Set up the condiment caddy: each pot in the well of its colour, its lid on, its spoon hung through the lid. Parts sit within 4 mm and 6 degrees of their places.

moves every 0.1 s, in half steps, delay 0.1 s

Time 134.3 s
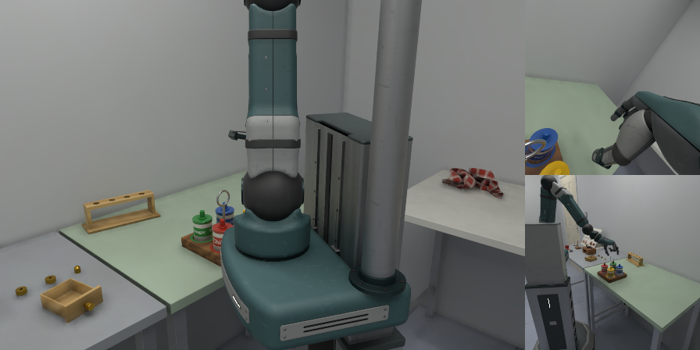C518 R499600556484595528521476595040t515509624i515584626m507543574e505491456

hold
hold
hold
hold
hold
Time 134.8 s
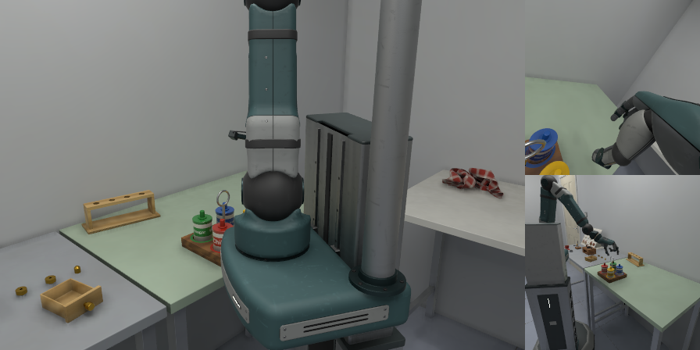C518 R499600556484595528521476595040t515509624i515584626m507543574e505492456

hold
hold
hold
hold
hold
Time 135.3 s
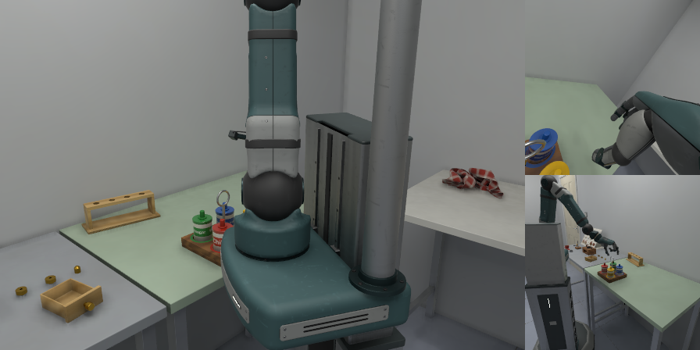C518 R499600556484595528521476595040t515509624i515584626m507543574e505492456

done
